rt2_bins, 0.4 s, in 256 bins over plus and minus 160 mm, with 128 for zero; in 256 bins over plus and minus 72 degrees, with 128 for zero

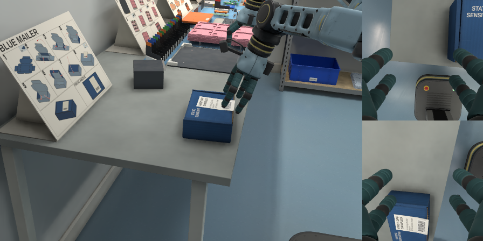R 490 -243 184, 17 1 -98, -98 -5 -17, 69, tips 19 -42 131, 19 43 131, -19 43 131, -19 -43 131. L 482 183 178, 34 1 -94, 5 -100 1, 69, tips 19 43 131, 19 -43 131, -19 -43 131, -19 43 131. Base. Camera 445 1103 592, 16 -87 -47, -98 -20 4

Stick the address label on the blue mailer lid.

0 126 128 129 128 128 128 96 128 128 128 128 128 128 128 128 128 128 128 128 128 128 128 128 128 128 98 128 128 128 128 128 128 128 128 128 128 128 128 128 128 128
